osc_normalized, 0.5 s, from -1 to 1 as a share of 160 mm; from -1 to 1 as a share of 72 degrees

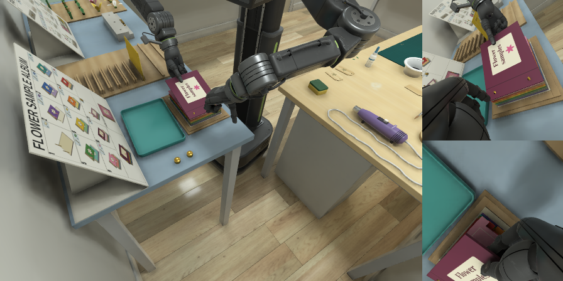R 454 100 885, 23 94 -26, -10 -25 -96, 0, tips 12 35 105, 20 44 106, 5 45 105, -8 35 48, -18 34 43. L 485 321 902, 0 0 -100, -22 97 0, 61, tips 12 10 103, 13 -89 104, 5 -37 63, -8 -34 56, -18 -33 50. Base. Camera 845 656 1368, -45 -46 -77, -72 69 1

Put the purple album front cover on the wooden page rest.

[-0.002, 0.001, 0.012, 0.037, -0.006, 0.001, 1.00, 0.000, 0.000, 0.000, 0.000, 0.000, 0.000, 0.000, 0.000, 0.000, 0.000, 0.000, 0.000, 0.000, 0.000, 0.000, 0.000, 0.000, 0.000, 0.000, 0.000, 0.000, -0.50, 0.000, 0.000, 0.000, 0.000, 0.000, 0.000, 0.000, 0.000, 0.000, 0.000, 0.000, 0.000, 0.000, 0.000, 0.000, 0.000, 0.000, 0.000]
